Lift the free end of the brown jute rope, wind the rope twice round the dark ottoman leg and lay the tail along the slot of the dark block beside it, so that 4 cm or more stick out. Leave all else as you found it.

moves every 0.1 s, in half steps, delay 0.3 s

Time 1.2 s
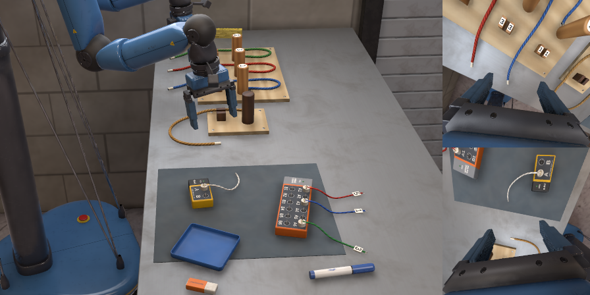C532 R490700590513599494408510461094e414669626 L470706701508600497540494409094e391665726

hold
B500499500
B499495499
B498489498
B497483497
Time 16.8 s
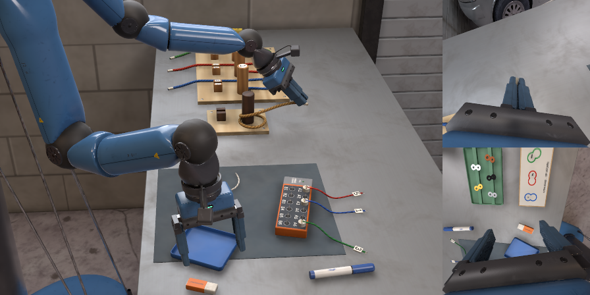C532 R489700469512599493404510475094e419669515 L551716648567574498471523407006e435653639

L417500569488464498500
L405500554490468500500
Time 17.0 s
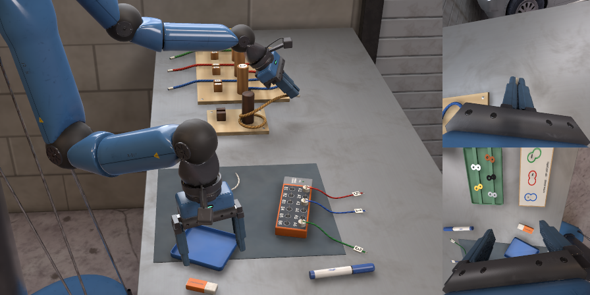C532 R489700469512599493404510475094e419669515 L545716659567574504485519403006e429657641

L398500537491474503500
L393502520493480503500
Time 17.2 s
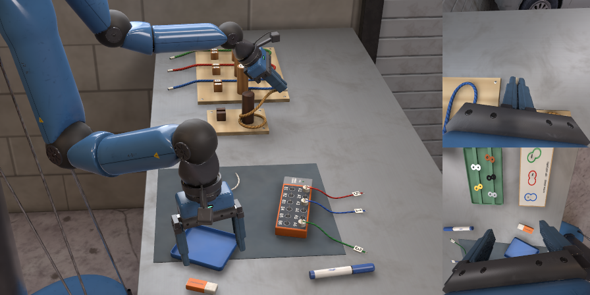C532 R489700469512599493404510475094e419669515 L536716667567574510499514401006e420662642

L392504503497488504500
L392506489499494504500
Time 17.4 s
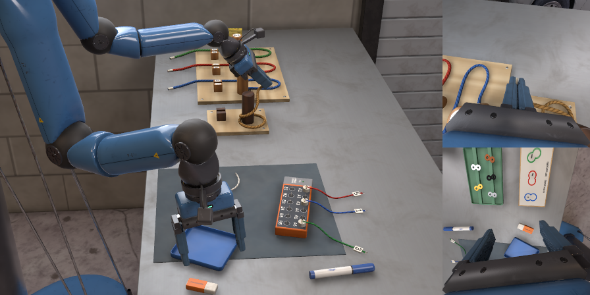C532 R489700469512599493404510475094e419669515 L524716671565575514510510401006e410666640

L395510473499498504500
L400512458499502504500
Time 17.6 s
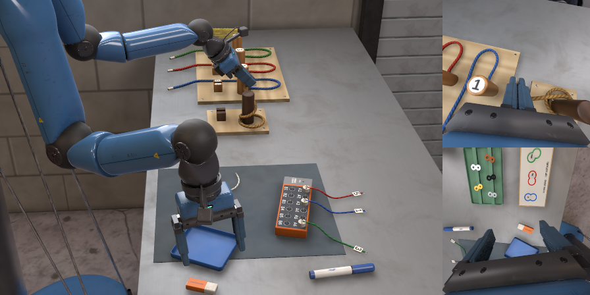C532 R489700469512599493404510475094e419669515 L512716672563576516515509402006e399669638

L412514448499506504500
L427514443499510504500
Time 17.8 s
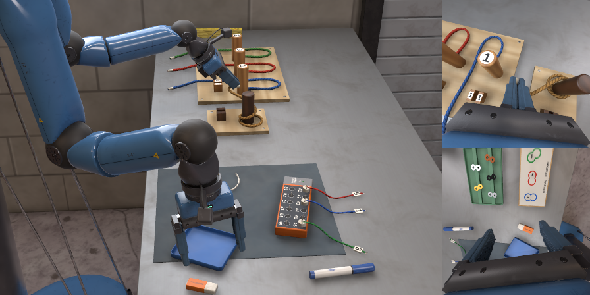C532 R489700469512599493404510475094e419669515 L498717668562577517516508402006e388671634

L443512443499512504500
L456510450500510502500
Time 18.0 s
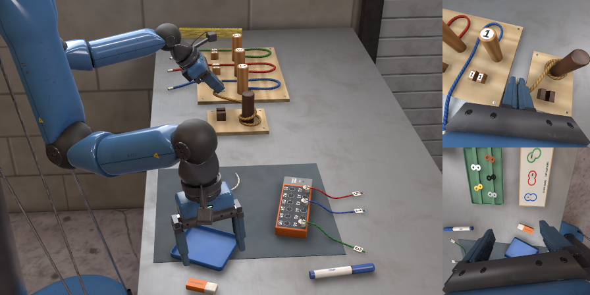C532 R489700469512599493404510475094e419669515 L490718664561577516514509401006e378671631

L472508465498508502500
L489504484
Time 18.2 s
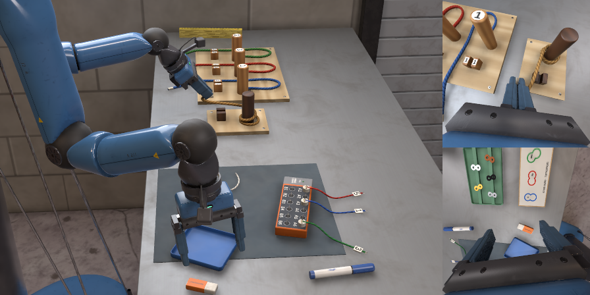C532 R489700469512599493404510475094e419669515 L483719658561578513510509401006e371671629

hold
hold
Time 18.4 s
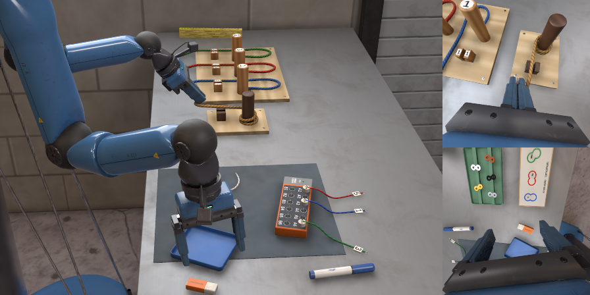C532 R489700469512599493404510475094e419669515 L480720653561579511507508401006e367670628

hold
hold
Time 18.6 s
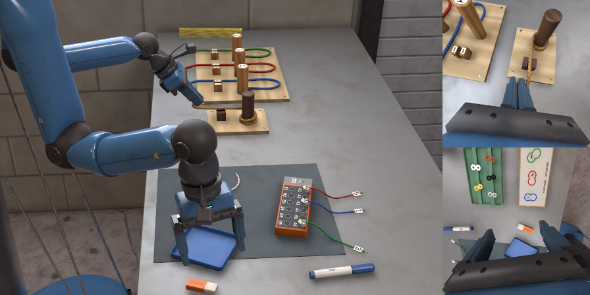C532 R489700469512599493404510475094e419669515 L480721653561579510506508401006e367670628

hold
L496508499
L494520497
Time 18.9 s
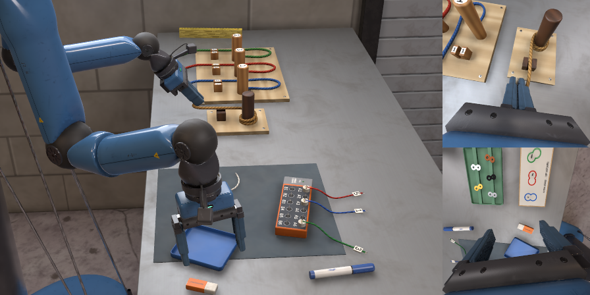C532 R489700469512599493404510475094e419669515 L480721653561579510506508401006e367670628

L492528497
L492532499
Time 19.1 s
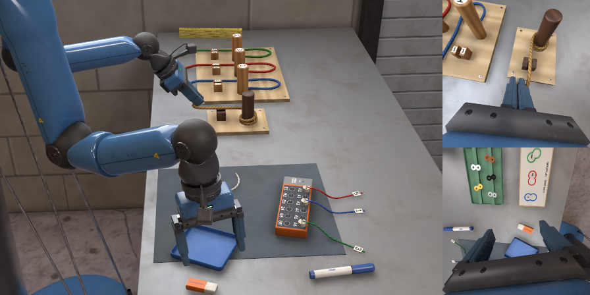C532 R489700469512599493404510475094e419669515 L480721653561579510506508401006e367670628

L494530501
L498524502
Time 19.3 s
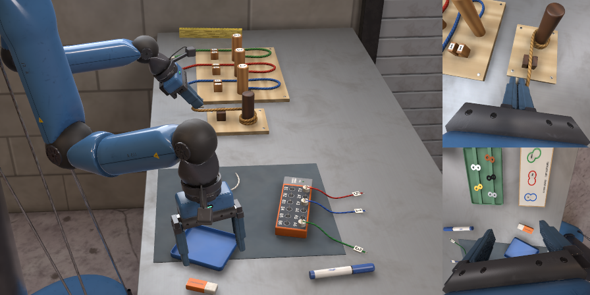C532 R489700469512599493404510475094e419669515 L479724653561579510507508401006e366670628

L502518500
L502514498
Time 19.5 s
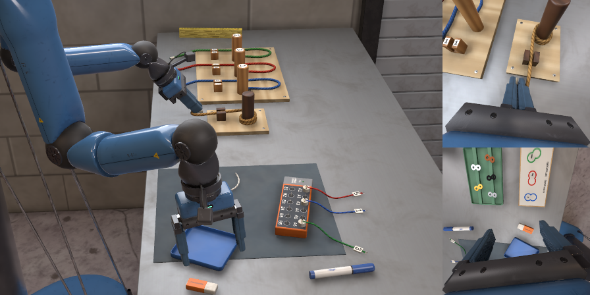C532 R489700469512599493404510475094e419669515 L478728653561579510506508401006e366670628

L502508500
hold
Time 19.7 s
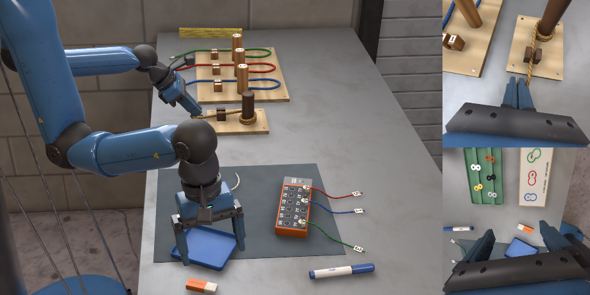C532 R489700469512599493404510475094e419669515 L479730653561579510506508401006e366670628

hold
hold
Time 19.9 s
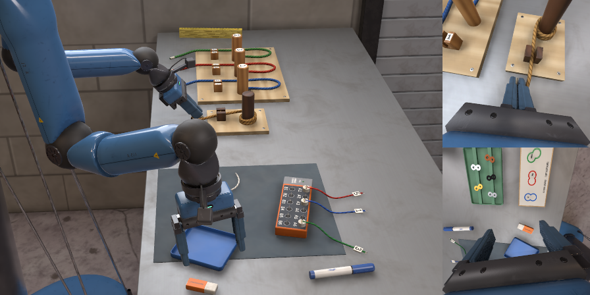C532 R489700469512599493404510475094e419669515 L479731653561579510506508401006e367670628

L498500500500500500522
hold
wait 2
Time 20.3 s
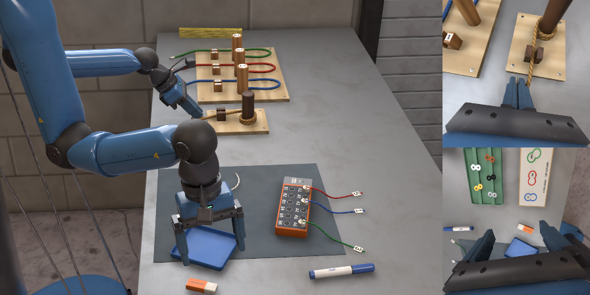C532 R489700469512599493404510475094e419669515 L479731653561579510506508401006e367670628

hold
hold
